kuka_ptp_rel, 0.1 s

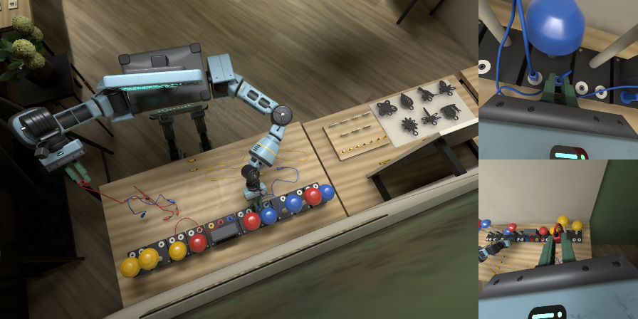R joints 147 55 -62 94 92 -93 25, 513 -304 1375, 74 26 -62, 33 -94 0, 13. L joints 108 49 -102 97 37 -55 78, 649 302 855, 68 9 -73, 13 -99 -1, 13. Torso joints 410. Base. Camera 848 85 2208, -33 13 -94, 24 97 5

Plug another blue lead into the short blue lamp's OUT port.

R: GRIP(0.0)
L: GRIP(0.0)
